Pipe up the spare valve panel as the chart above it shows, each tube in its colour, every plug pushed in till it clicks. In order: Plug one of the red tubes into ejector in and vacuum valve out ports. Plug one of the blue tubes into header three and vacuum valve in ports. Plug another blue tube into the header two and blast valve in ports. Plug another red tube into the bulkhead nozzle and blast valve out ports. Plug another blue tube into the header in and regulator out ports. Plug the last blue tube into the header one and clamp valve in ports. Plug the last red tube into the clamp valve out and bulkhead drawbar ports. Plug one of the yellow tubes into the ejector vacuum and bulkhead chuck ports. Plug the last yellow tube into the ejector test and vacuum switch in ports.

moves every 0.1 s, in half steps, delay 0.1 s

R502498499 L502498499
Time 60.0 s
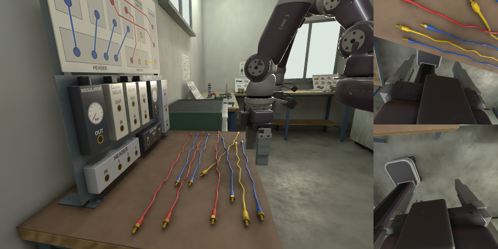C514 R611554485500600501508499600094e620434455 L547554368501600499508500600094e576438345

B503497498
B511490494
B521480489
B531470484
B538463479
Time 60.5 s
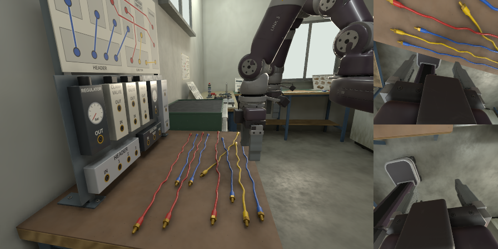C514 R608554493499600501511499599094e616434465 L541554378500600500511500599094e568438355

B542459476
B544457476
R504496495 L504498495 B543458477
B539462479
B532469482
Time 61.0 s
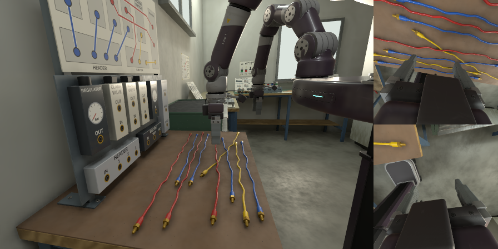C514 R599555523500600500520500598094e606434490 L521555415501600499520501598094e549438385

B523477487
B512487493
hold
hold
hold
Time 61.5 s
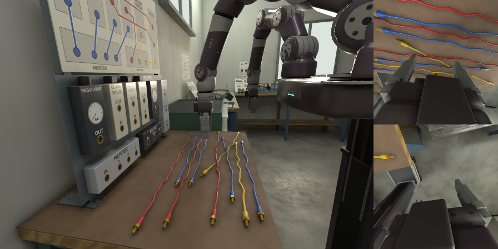C514 R599554528500600501522499598094e604433498 L519554422501600499522501598094e544438395

hold
hold
hold
hold
hold
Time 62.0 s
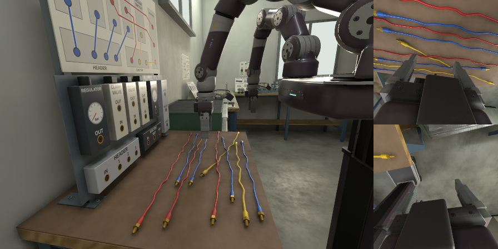C514 R598555529500600501521500598094e604434498 L519555422501600499522501598094e544438395

hold
hold
R492490496501504502460 L497498490498494501460
R480476492504512502460 L491496477498488504460
R462456485507522503460 L482494454497476507460
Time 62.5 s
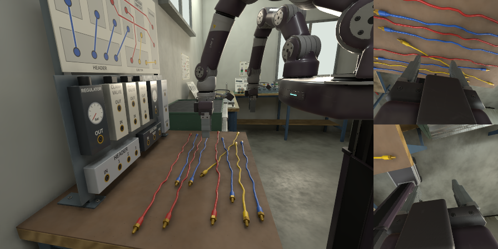C514 R597552528499600502525498597054e603432497 L518554420500600498518502598054e544438394

R446436480509530506471 L475492434494466509471
R430424474510540507500 L467490417492456513500
R418418473511546509500 L465488407491450514500
R413426472514550509500 L462488404491448514500
R410438471514552509500 L461488402489448515500
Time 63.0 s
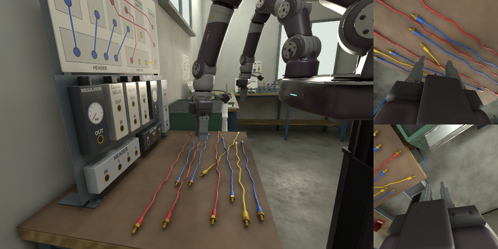C514 R575533521496599515563491577025e595418480 L508552397490599489473508596025e540434384

R407454471514554509500 L460488403489446515500
R404466470515554511500 L461488402489446515500
R404480470515554511500 L461488402489448515500
R406494469515556511500 L463486401489448515500
R406512469515556511500 L464486403489448515500
